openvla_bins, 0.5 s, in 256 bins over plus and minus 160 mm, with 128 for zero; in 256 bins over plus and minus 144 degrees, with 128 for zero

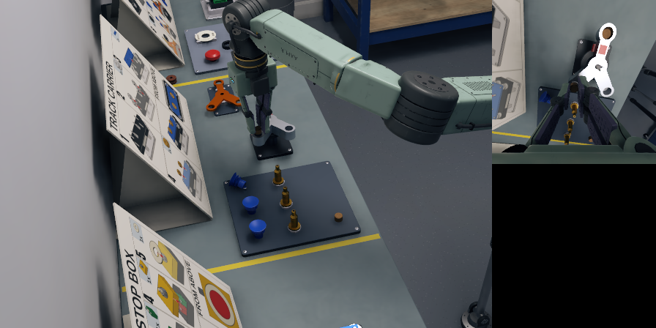R 23 -85 1359, 8 75 66, 92 -31 23, 13. Camera 923, -8 -75 -66

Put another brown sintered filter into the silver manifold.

129 133 132 128 128 128 0
